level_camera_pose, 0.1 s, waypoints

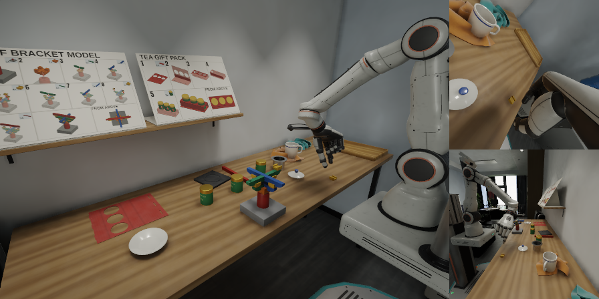R 497 419 983, 22 95 -23, 71 1 70, 26, tips 21 34 177, 21 100 179, 9 62 105, -14 57 93, -30 56 84. Base. Camera 536, 0 34 94, 100 1 0
R624605496522595477571501570026t500500500i500500500m500500500r500500500l500500500 B500500500

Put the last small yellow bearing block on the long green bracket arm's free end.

R637618504518593469587500550026r500500499l500500499 B500499500
